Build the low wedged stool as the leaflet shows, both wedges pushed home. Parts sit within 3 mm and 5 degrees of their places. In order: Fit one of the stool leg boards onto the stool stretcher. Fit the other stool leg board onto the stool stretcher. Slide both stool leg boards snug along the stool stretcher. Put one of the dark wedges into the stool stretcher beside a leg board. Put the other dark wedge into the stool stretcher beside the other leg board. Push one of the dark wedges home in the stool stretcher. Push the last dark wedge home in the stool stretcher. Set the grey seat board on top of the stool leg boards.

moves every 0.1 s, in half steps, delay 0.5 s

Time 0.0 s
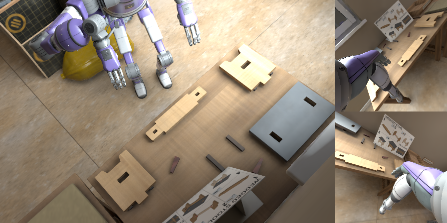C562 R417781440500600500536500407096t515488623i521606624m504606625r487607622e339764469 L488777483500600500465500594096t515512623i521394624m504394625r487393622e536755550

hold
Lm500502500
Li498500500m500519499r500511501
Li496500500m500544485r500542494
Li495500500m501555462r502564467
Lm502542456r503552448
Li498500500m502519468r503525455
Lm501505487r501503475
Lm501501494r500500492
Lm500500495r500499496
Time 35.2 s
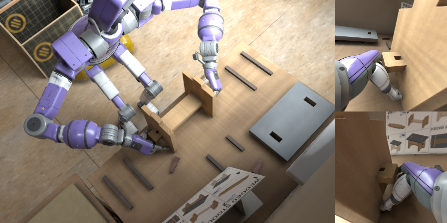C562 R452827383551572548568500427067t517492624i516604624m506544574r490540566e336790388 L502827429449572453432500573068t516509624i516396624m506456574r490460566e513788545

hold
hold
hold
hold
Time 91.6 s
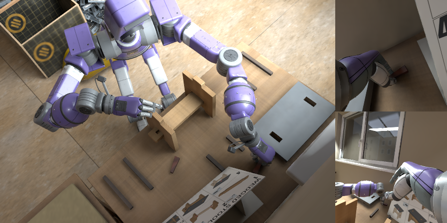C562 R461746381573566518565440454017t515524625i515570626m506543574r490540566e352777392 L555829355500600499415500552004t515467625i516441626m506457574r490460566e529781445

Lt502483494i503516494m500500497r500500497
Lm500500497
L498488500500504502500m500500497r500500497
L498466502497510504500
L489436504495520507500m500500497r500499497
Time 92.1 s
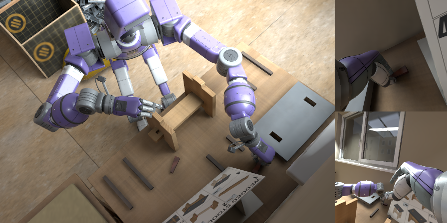C562 R461746381573566518565440454017t515524625i515570626m506543574r490540566e352777392 L555829355500600500415500552002t515466624i516442625m506456572r490460563e529781445

L477410506494532513500
L458396509491544519500e529460540
L441396512488552522500m500500497r500499498e527466540
L428404517489558526500
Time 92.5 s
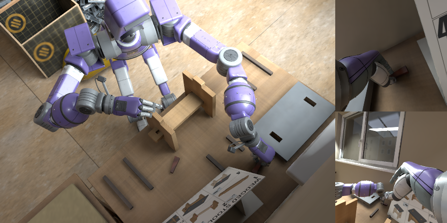C562 R461746381573566518565440454017t515524625i515570626m506543574r490540566e352777392 L554828355500600500415500553001t515466624i517442625m506456569r490460560e529781445

L418414518491560529500
L409424518490560531500m500499498r500499500
L403434517492558533500
L401442519494558533500
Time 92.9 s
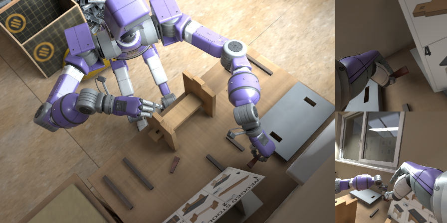C562 R461746381573565518565440454017t515524625i515570626m506543574r490540566e352777392 L549811356491599495429497570001t515466624i517442625m506456566r490459557e534775451

L395444520496558536500
L393448521498556536500
L390450523499556536500e470500462
L388454524501556537500t503484495e465498457
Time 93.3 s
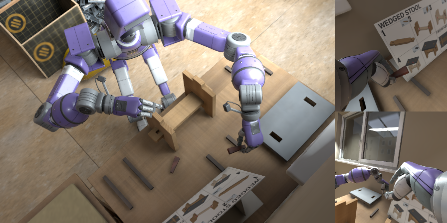C562 R461746381573566518565440454017t515524625i515570626m506543574r490540566e352777392 L529791360467594497470493595002t515466624i517442625m506456563r490457556e537771455

L391454527503552537500
L395452530506550536500
L405448534506546534500
L425450533506536525500
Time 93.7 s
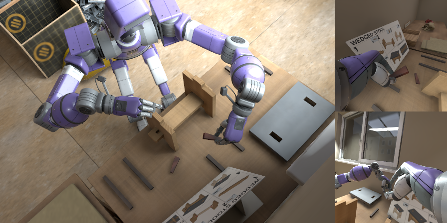C562 R461746381573566518565440454017t515524625i515570626m506543574r490540566e352777392 L509780365449585509507494600002t515466624i517442625m506455562r490457556e534772450

L454458530503520515500
L480470521
hold
hold
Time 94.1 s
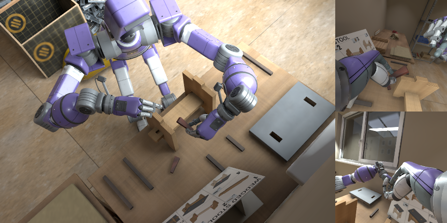C562 R461746381573566518565440454017t515524625i515570626m506543574r490540566e352777392 L483767372436568536549501587002t516466624i517442625m506455562r490457556e524772439

L500502498502500502500
hold
L500500500500500500500
R508506503498500502500
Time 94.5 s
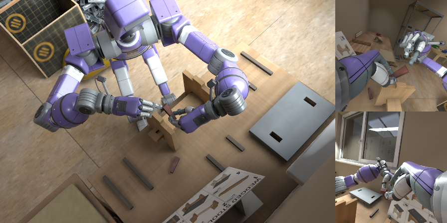C562 R461746381573566518565440454017t515524625i515570626m506543574r490540566e352777392 L475760378435561545560505580002t516466624i517442625m506455562r490457556e522771438

R519516509495504503500
R528522513
R528524511498502502500
R520520504
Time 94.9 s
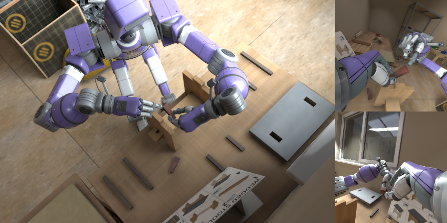C562 R461746381573566518565440454017t515524625i515570626m506543574r490540566e352777392 L475759378434560546560505580002t516466624i517442625m506455562r490457556e522771437

R510510502
hold
hold
hold
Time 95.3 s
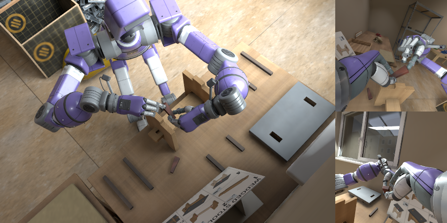C562 R465749383573567515565440454017t515524625i515570626m506543574r490540566e355778391 L475759378435561545560505580002t516466624i517442625m506455562r490457556e522771437

hold
Rt500504500i500497500
Rt500506500i500494500
Rt500506500
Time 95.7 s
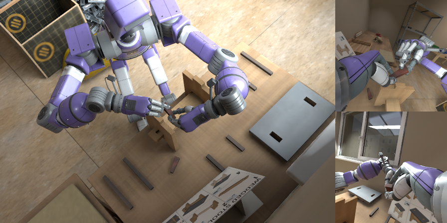C562 R467751383572567515565440455017t515524625i515570626m506543574r490540566e355778391 L475759378435561545560505580002t516466624i517442625m506455562r490457556e522771437

Rt500505500i500494500
Rt500505500i501494500
Rt500505500i501494500
Rt500505500i501494500 Lt504484495
Rt500505500i500494500
Rt500504498i500495498
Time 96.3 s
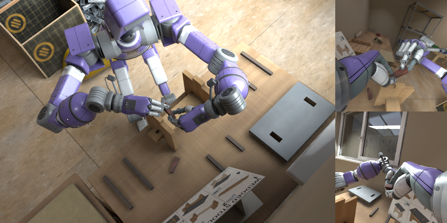C562 R467751383572567515565440455008t515530625i515564626m506543574r490540566e355778391 L475759378435561545560505580002t516466624i517442625m506455562r490457556e522771437

Rt501513495i502487495m500500498r500500498
Rt502521491i504480491m500500497r500500497
Rt503523491i504478490m500500497
Rm500500497r500500497
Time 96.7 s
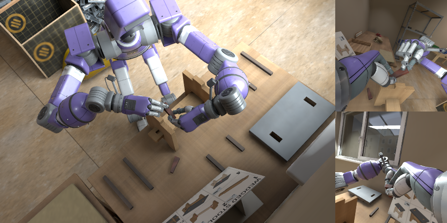C562 R467751383572567515565440455002t515534625i516559626m506543574r490540566e355778391 L475759378435561545560505580002t516466624i517442625m506455562r490457556e522771437

Ri502478490m500500497r500500497
Rm500500497
Rm500500497r500500497
hold
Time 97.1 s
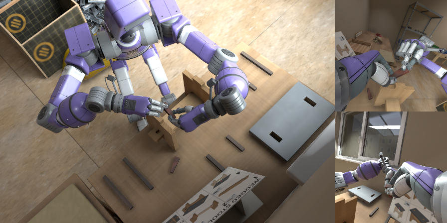C562 R467751383572567515565440454000t515536624i518557626m506543571r490540564e355778391 L475759378435560545560505580003t517467624i517442625m506455562r490457556e522771437

Rm500500497r500501497 Lt502487496i501511496
L500500500498500498500t500495499i500504499
Lt500501500i500499500
Rm500501498r500501498 L500498500498500498500t500501500i500499500
